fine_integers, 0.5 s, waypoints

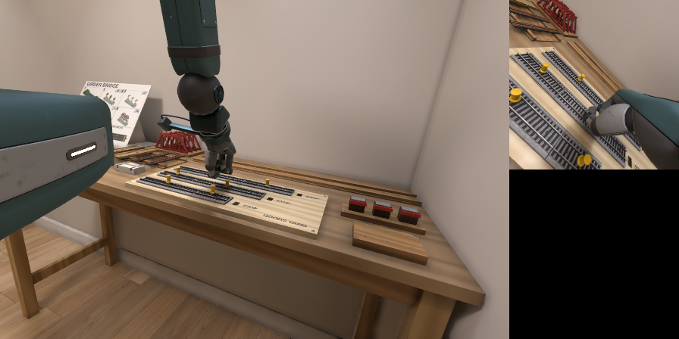R 232 459 30, 0 1 -100, 38 93 1, 0, tips 35 65 102, 20 42 63, 5 41 65. Base. Camera 280 -81 226, 6 96 -27, 100 -4 8
23181,45916,2998,6012,30796,94,0,3482,6521,10216,2044,4240,6347,548,4124,6473,0,0,0

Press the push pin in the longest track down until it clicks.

22897,46434,4086,5959,30824,48,0,3477,6553,10266,2046,4243,6321,548,4024,6373,4,0,-1
